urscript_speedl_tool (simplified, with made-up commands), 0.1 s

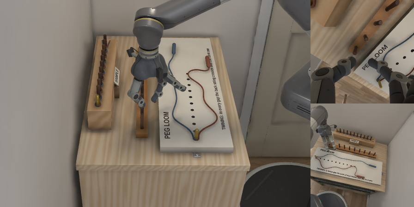R 0 926 1192, 1 100 1, 80 -1 61, 27, tips 0 -26 176, 30 125 157, 0 24 178, -30 123 159. Base. Camera 1862, 2 62 78, 100 -2 0

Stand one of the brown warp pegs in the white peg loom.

speedl(in_tool([0.003, -0.056, 0.060, 0.00, 0.00, 0.00]), a=5)
rq_move(210)
set_thumb([0.000, 0.000, 0.000])
set_index([0.000, 0.000, 0.000])
set_middle([0.000, 0.000, 0.000])
set_ring([0.000, 0.000, 0.000])
set_base([0.000, 0.000, 0.00])
